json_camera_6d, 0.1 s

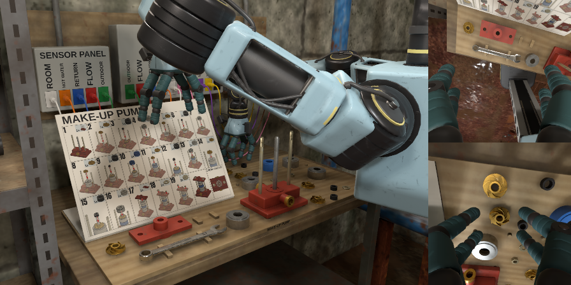R 75 48 1215, 0 96 28, 74 -19 65, 49, tips 19 -33 131, 19 32 131, -19 32 131, -19 -32 131. L -84 -64 779, 0 96 28, 65 -21 73, 112, tips 19 66 131, 19 -66 131, -19 -66 131, -19 66 131. Base. Camera 464, 0 -96 -28
{"right": {"position": [0.075, 0.048, 1.215], "rotation": [-0.676, -0.206, 0.708, 0.737, -0.191, 0.648], "gripper": 0.049, "thumb": [0.019, -0.033, 0.131], "index": [0.019, 0.032, 0.131], "middle": [-0.019, 0.032, 0.131], "ring": [-0.019, -0.032, 0.131]}, "left": {"position": [-0.084, -0.064, 0.779], "rotation": [-0.757, -0.181, 0.628, 0.654, -0.214, 0.726], "gripper": 0.112, "thumb": [0.019, 0.066, 0.131], "index": [0.019, -0.066, 0.131], "middle": [-0.019, -0.066, 0.131], "ring": [-0.019, 0.066, 0.131]}, "base": [0.000, 0.000, 0.000]}

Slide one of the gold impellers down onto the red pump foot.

{"right": {"position": [0.073, 0.056, 1.219], "rotation": [-0.676, -0.207, 0.707, 0.737, -0.193, 0.648], "gripper": 0.049, "thumb": [0.019, -0.033, 0.131], "index": [0.019, 0.033, 0.131], "middle": [-0.019, 0.033, 0.131], "ring": [-0.019, -0.033, 0.131]}, "left": {"position": [-0.084, -0.064, 0.779], "rotation": [-0.756, -0.181, 0.629, 0.654, -0.213, 0.726], "gripper": 0.112, "thumb": [0.019, 0.066, 0.131], "index": [0.019, -0.066, 0.131], "middle": [-0.019, -0.066, 0.131], "ring": [-0.019, 0.066, 0.131]}, "base": [0.000, 0.000, 0.000]}
